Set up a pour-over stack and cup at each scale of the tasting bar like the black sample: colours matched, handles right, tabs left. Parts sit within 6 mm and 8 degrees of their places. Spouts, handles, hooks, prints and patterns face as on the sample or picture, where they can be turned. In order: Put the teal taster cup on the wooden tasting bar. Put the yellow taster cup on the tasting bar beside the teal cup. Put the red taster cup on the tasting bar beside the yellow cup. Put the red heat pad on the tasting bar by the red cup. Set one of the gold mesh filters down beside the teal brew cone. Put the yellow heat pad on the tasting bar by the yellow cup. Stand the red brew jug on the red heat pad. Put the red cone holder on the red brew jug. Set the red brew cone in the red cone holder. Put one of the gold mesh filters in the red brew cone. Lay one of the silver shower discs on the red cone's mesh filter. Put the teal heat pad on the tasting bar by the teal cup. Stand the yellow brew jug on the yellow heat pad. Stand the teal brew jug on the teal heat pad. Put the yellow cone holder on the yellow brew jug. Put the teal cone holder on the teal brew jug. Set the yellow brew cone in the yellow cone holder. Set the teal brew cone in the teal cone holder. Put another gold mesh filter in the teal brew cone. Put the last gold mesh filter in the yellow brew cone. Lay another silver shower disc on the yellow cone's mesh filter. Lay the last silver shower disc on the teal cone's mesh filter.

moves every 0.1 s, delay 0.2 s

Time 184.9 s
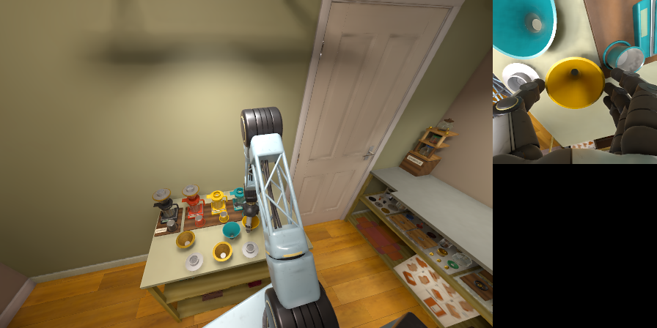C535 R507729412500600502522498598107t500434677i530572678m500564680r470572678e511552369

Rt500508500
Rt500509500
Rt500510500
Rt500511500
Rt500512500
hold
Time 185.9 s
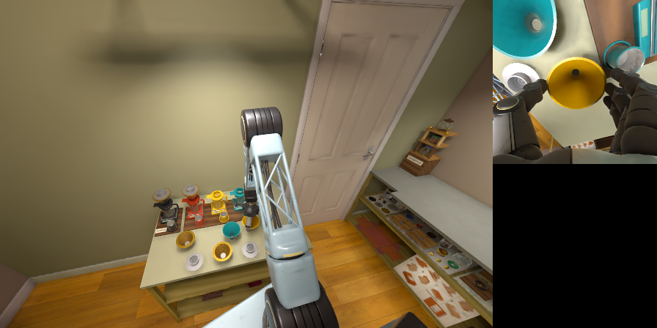C535 R507729412500600502522498598105t500438676i530572678m500566679r470572678e511551368

R477453515
R469454522
R465459525
R461463528
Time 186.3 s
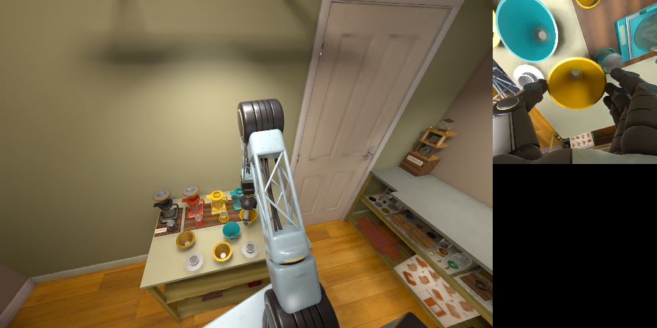C535 R500712417500600502522498598105t500438676i530572678m500567679r470572678e507542357

R460467529
R458470530
R457473530
R456474531
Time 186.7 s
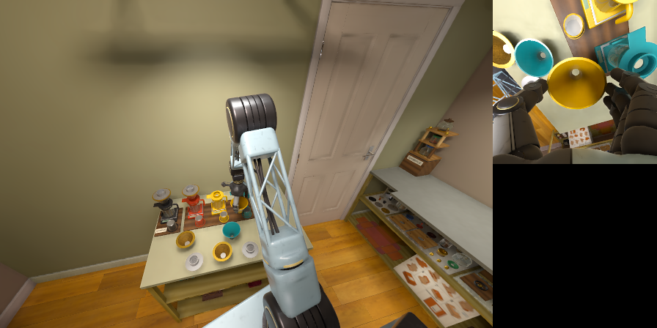C535 R485698428501600502522498598105t500438676i530572678m500567679r470572678e500540353

R456475531
R456474532
R456477532
R456486531
